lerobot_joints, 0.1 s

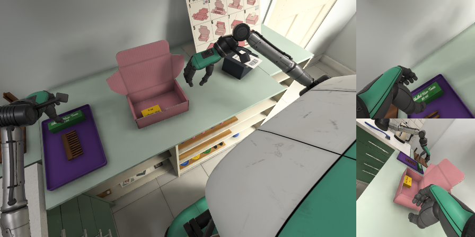R joints 65 52 -41 99 100 -75 -34, 524 -157 1003, 5 17 -99, 33 93 17, 26, tips 15 26 124, 21 68 125, 4 68 126, -12 68 122, -27 70 110. L joints 61 50 -32 87 49 -67 19, 668 340 998, 23 -2 -97, -97 1 -23, 61, tips 15 -8 124, 21 -84 126, 4 -84 125, -13 -85 121, -27 -87 109. Torso joints 225. Base. Camera 144 133 1464, 49 -26 -83, -50 -86 -3
{"right_j1.pos": 65.5, "right_j2.pos": 52.1, "right_j3.pos": -40.9, "right_j4.pos": 98.7, "right_j5.pos": 99.6, "right_j6.pos": -74.9, "right_j7.pos": -34.1, "right_grip.pos": 27, "right_thumb_x.pos": 15.1, "right_thumb_y.pos": 26.4, "right_thumb_z.pos": 124.4, "right_index_x.pos": 20.7, "right_index_y.pos": 67.6, "right_index_z.pos": 125.2, "right_middle_x.pos": 4.0, "right_middle_y.pos": 67.6, "right_middle_z.pos": 125.7, "right_ring_x.pos": -12.2, "right_ring_y.pos": 68.0, "right_ring_z.pos": 121.8, "right_little_x.pos": -27.1, "right_little_y.pos": 70.1, "right_little_z.pos": 109.5, "left_j1.pos": 61.3, "left_j2.pos": 49.9, "left_j3.pos": -31.7, "left_j4.pos": 87.2, "left_j5.pos": 48.5, "left_j6.pos": -66.5, "left_j7.pos": 18.8, "left_grip.pos": 63, "left_thumb_x.pos": 15.2, "left_thumb_y.pos": -8.3, "left_thumb_z.pos": 124.4, "left_index_x.pos": 21.1, "left_index_y.pos": -84.1, "left_index_z.pos": 125.6, "left_middle_x.pos": 4.0, "left_middle_y.pos": -84.4, "left_middle_z.pos": 125.3, "left_ring_x.pos": -12.9, "left_ring_y.pos": -85.5, "left_ring_z.pos": 121.3, "left_little_x.pos": -27.4, "left_little_y.pos": -86.9, "left_little_z.pos": 108.9, "t1.pos": 225.0, "forward.pos": 0.0, "left.pos": 0.0, "turn_left.pos": 0.0}

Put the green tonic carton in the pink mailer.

{"right_j1.pos": 65.5, "right_j2.pos": 52.1, "right_j3.pos": -40.9, "right_j4.pos": 98.8, "right_j5.pos": 99.6, "right_j6.pos": -74.9, "right_j7.pos": -34.1, "right_grip.pos": 28, "right_thumb_x.pos": 15.2, "right_thumb_y.pos": 26.1, "right_thumb_z.pos": 124.4, "right_index_x.pos": 21.5, "right_index_y.pos": 67.1, "right_index_z.pos": 125.9, "right_middle_x.pos": 4.1, "right_middle_y.pos": 67.9, "right_middle_z.pos": 125.9, "right_ring_x.pos": -12.2, "right_ring_y.pos": 68.1, "right_ring_z.pos": 121.8, "right_little_x.pos": -27.1, "right_little_y.pos": 70.3, "right_little_z.pos": 109.5, "left_j1.pos": 61.4, "left_j2.pos": 49.7, "left_j3.pos": -32.1, "left_j4.pos": 87.1, "left_j5.pos": 46.5, "left_j6.pos": -66.4, "left_j7.pos": 20.1, "left_grip.pos": 63, "left_thumb_x.pos": 15.2, "left_thumb_y.pos": -8.2, "left_thumb_z.pos": 124.0, "left_index_x.pos": 21.1, "left_index_y.pos": -83.8, "left_index_z.pos": 125.6, "left_middle_x.pos": 4.0, "left_middle_y.pos": -84.3, "left_middle_z.pos": 125.3, "left_ring_x.pos": -12.9, "left_ring_y.pos": -85.6, "left_ring_z.pos": 121.3, "left_little_x.pos": -27.4, "left_little_y.pos": -87.1, "left_little_z.pos": 109.3, "t1.pos": 225.0, "forward.pos": -0.1, "left.pos": 0.0, "turn_left.pos": 0.0}
